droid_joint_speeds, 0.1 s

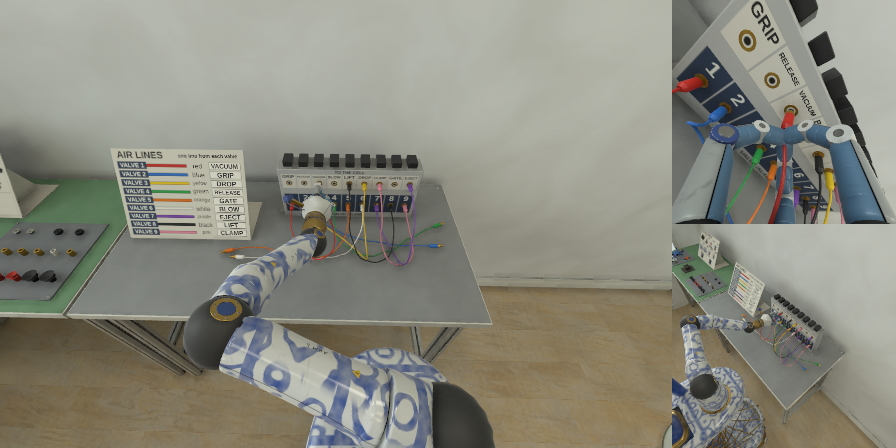R joints -77 75 -66 110 18 -29 116, 684 206 1007, 98 -2 -21, 9 -87 48, 0, tips 0 -7 132, 5 3 133, -6 4 132. Torso joints 572. Base. Head 0 48. Camera 19 151 1595, 67 0 -74, 0 -100 0

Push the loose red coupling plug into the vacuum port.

[0.09, 0.01, 0.01, -0.11, -0.02, 0.03, -0.01, 0.81, 0.000, 0.000, 0.000, 0.000, 0.000, 0.000, 0.000, 0.000, 0.000, 0.000, 0.000, 0.000, 0.00, 0.00, 0.00]
